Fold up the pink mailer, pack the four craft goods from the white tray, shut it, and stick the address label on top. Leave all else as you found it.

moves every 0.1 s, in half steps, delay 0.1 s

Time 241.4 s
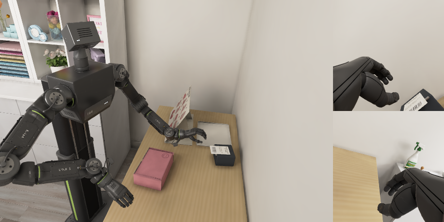C530 R465704412534593516575484436025t513520604i518558605m504558605r489559602l477560592e369641387 L561711524585550485451587509026t512480604i518441605m503441605r490441602l477439592e460682581

hold
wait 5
L500500500
hold
hold
hold
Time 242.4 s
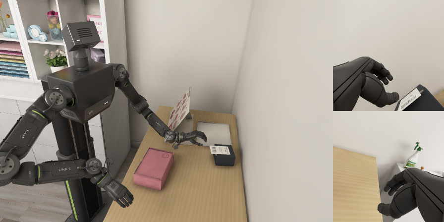C530 R465704412534593516575484436025t513520604i518558605m504558605r489559602l477560592e369641387 L561714524585550486451587508026t512480604i518441605m503441605r490441602l477439592e461683579

L507520504
L516542506500498500500
L524558505
L527560505500498500500
L533548502
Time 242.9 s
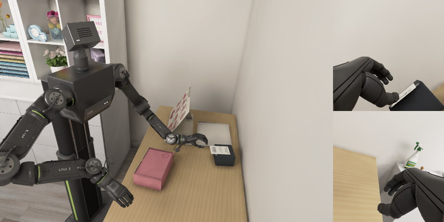C530 R464704412534593516575484436025t513520604i518558605m504558605r489559602l477560592e369641387 L564721525586550486451587508026t512480604i518441605m503441605r490441602l477439592e464683575

L537534500
L538520499
L540510497
L539504494
L538500496
